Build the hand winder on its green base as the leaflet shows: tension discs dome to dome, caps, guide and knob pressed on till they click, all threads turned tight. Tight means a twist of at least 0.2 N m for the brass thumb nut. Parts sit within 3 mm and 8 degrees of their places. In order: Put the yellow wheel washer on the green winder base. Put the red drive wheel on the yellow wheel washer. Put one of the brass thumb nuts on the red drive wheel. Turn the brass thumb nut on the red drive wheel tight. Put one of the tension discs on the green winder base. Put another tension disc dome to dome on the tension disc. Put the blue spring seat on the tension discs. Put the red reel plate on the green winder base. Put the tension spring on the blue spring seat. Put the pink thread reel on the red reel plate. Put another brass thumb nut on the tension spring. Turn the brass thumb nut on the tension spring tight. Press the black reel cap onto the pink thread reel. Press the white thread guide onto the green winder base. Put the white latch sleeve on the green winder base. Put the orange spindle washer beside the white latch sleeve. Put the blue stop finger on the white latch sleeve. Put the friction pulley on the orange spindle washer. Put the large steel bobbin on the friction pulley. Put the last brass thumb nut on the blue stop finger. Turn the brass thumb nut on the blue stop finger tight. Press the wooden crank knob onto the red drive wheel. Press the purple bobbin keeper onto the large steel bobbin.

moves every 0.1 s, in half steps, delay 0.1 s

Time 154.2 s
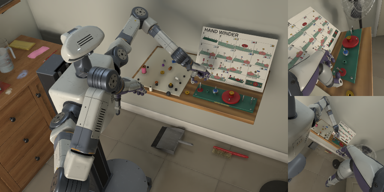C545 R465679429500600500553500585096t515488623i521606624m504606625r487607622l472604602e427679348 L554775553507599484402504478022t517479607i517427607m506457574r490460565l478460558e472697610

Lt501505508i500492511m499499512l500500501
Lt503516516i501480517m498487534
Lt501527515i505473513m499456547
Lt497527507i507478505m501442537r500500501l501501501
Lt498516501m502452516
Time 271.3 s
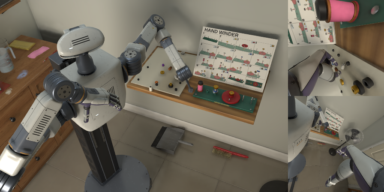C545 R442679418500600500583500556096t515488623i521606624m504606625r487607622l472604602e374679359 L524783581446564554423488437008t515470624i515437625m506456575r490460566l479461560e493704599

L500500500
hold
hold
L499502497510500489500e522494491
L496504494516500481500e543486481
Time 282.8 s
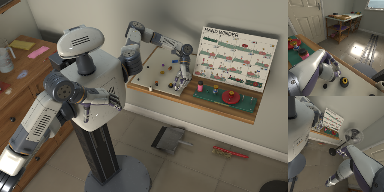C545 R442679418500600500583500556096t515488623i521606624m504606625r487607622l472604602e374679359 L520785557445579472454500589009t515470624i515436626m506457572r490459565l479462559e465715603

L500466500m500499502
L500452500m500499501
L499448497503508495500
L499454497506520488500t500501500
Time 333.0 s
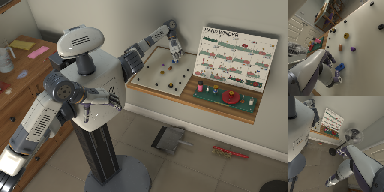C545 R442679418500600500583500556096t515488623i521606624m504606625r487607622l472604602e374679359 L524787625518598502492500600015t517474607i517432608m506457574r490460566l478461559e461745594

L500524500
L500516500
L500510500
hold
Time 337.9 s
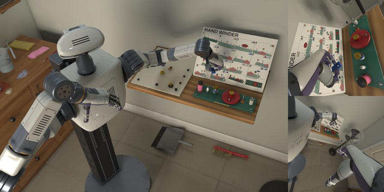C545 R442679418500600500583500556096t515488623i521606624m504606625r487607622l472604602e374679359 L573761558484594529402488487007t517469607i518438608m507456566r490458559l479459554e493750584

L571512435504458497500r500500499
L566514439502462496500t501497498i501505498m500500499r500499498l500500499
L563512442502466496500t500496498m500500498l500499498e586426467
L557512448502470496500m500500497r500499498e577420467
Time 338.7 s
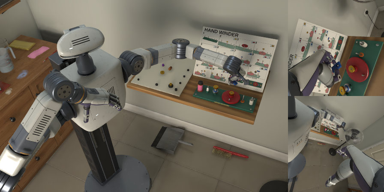C545 R442679418500600500583500556096t515488623i521606624m504606625r487607622l472604602e374679359 L596766537475594523418492444007t518469606i518438608m507455563r490457556l478458551e527727571

L566520446499468488500t500499499i500503498r500501501l500500501
L566522439499464484500i500503499m500501502r500501502l501501502
L559524445499464479500i501504498r500501503
L544526457499466479500t500498499
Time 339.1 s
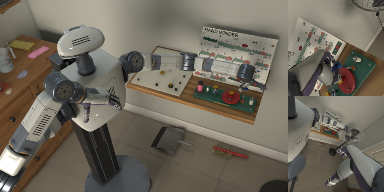C545 R442679418500600500583500556096t515488623i521606624m504606625r487607622l472604602e374679359 L610770526480597516434499425007t518469606i518438608m507456565r490458558l479459553e537737548

L532528467498466481500t500497499i501505498r499500500
L520528479498472486500m500500499r499499499l500499499
L512526486500478491500t500498499i501504498r500500499
L505520494500486496500t499499500i500503499m500500501r500500501l500500501
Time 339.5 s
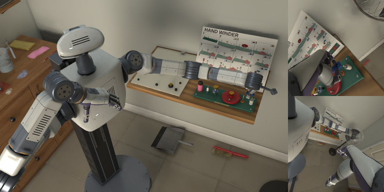C545 R442679418500600500583500556096t515488623i521606624m504606625r487607622l472604602e374679359 L614775521486598512449503414007t518469607i518438608m507456565r490457558l478459552e538739538

Lm500500502
L500502500t500499499m500500503r500501502
Ll501501501
hold
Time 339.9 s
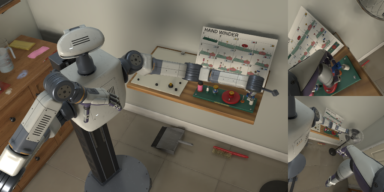C545 R442679418500600500583500556096t515488623i521606624m504606625r487607622l472604602e374679359 L615777520487598512453504412007t517469607i518438608m507456567r490458560l478459554e539740536

hold
hold
L502500501
L504502500
L504504500
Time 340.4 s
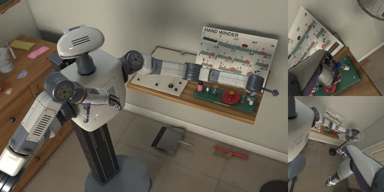C545 R442679418500600500583500556096t515488623i521606624m504606625r487607622l472604602e374679359 L615777520487598512453504412007t518469607i518438608m507456568r490459560l479460554e539740535

L503506499
L500506500
L500508500
L500508500
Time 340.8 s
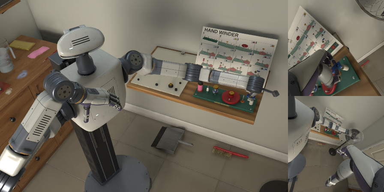C545 R442679418500600500583500556096t515488623i521606624m504606625r487607622l472604602e374679359 L616778520487598512453504412007t518469607i518438608m507456568r490459560l479460554e539740535

L500508500
L498510499
L500512500
L500512500
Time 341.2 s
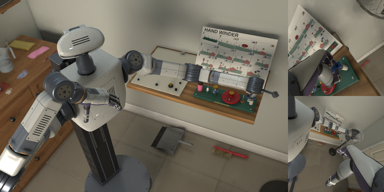C545 R442679418500600500583500556096t515488623i521606624m504606625r487607622l472604602e374679359 L616780520487598512453504412007t518469607i518438608m507456568r490459560l479460554e539741535

L500512500
L500514500
L500512500
L500510500
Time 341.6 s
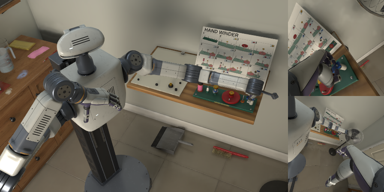C545 R442679418500600500583500556096t515488623i521606624m504606625r487607622l472604602e374679359 L616782520487598512453504412007t518469606i518438608m507456568r490459560l479460554e538742535

L500508500i501502499
L500508500t500499500i500501500
Lt500502500i500499500
Lt500504500i499497500
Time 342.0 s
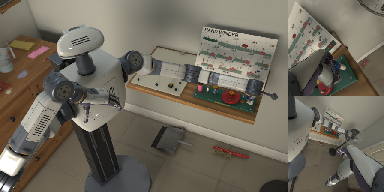C545 R442679418500600500583500556096t515488623i521606624m504606625r487607622l472604602e374679359 L616783520487598512453504412007t518469606i518438608m507456568r490459560l479460554e538742534

hold
hold
Li500499500m500500503r500500502l500500502
Lt500499500i500499500m500501505r500500503l500501502
Ll500502503
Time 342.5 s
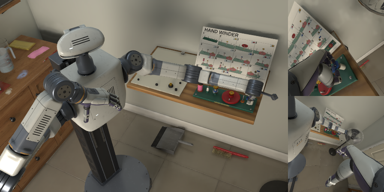C545 R442679418500600500583500556096t515488623i521606624m504606625r487607622l472604602e374679359 L616784520487598512453504412012t518473606i517435608m507456568r490459560l479460555e538743534

Lm500500503r500500502l500501503
Lm500500502r500500502
Lr500500502
L500492500497500496500l501499501
L499482502493500492500t500499500i500501500r500501502
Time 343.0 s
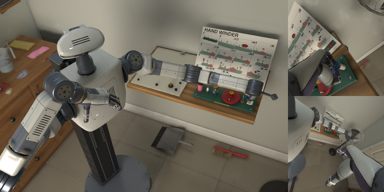C545 R442679418500600500583500556096t515488623i521606624m504606625r487607622l472604602e374679359 L616784520487598512453504412012t518472606i517434608m507457574r490459564l478461559e538743534

L499474502490500488500t500498499i500502499r500501501
L500470500488500487500t500496499i501504499m500500498r500500498l500500498
L506476496487498487500t500496500i501505500m500500501r500500501l500500501
L513486491488498487500r500500501l500500501
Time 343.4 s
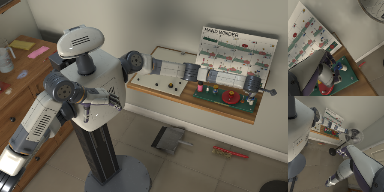C545 R442679418500600500583500556096t515488623i521606624m504606625r487607622l472604602e374679359 L616779520494600506453502412009t518470606i518436607m507457573r490460565l479461559e537743539

L515496492493500492500t500498501i500504501
Lt500498500
L503500499499500497500t500498500
Lt500500499i500502499m500500499r500500499l500500499
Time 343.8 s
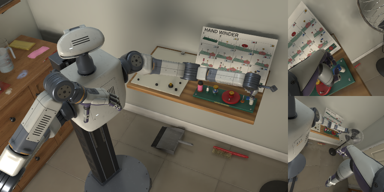C545 R442679418500600500583500556096t515488623i521606624m504606625r487607622l472604602e374679359 L618778518499600500453500412003t518467606i518441608m507457575r490460566l479461560e537743540

Lt499500500i500500499r500501500l500501500
Lt500499500i500502499r500500499l500500499
Lt501496498i501504498m500500497r500500497l501500497
Lt501496498
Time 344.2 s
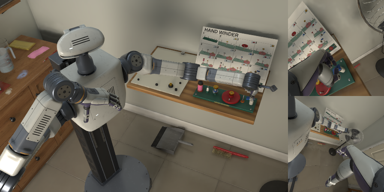C545 R442679418500600500583500556096t515488623i521606624m504606625r487607622l472604602e374679359 L618777518500600500454500411001t517465606i518442607m507457574r490460566l478461559e536743540

Lt500500501i500498501m500500501r500500501l500500501
Li499496502l500500502
L502506501
L504510500l500500501
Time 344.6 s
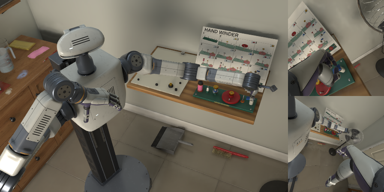C545 R442679418500600500583500556096t515488623i521606624m504606625r487607622l472604602e374679359 L618778518500600500454500411000t518464606i518441608m507457574r490460566l479461559e536743540

L503512499
L500510500
L500510500
L500508500
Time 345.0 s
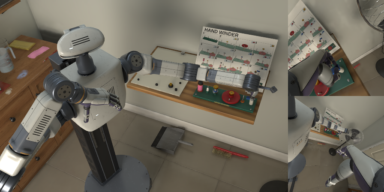C545 R442679418500600500583500556096t515488623i521606624m504606625r487607622l472604602e374679359 L619780518500600500453500411001t518465607i518441608m507457574r490460566l478461560e536743540

hold
hold
hold
L497504501
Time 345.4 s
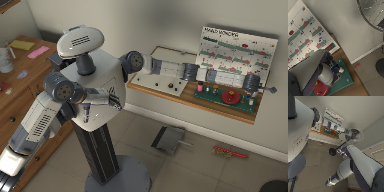C545 R442679418500600500583500556096t515488623i521606624m504606625r487607622l472604602e374679359 L619780518500600500454500411000t518464606i518441608m507457574r490460566l478461560e536744539

Lt499501500
L497502501
Lt500501500
L501500498
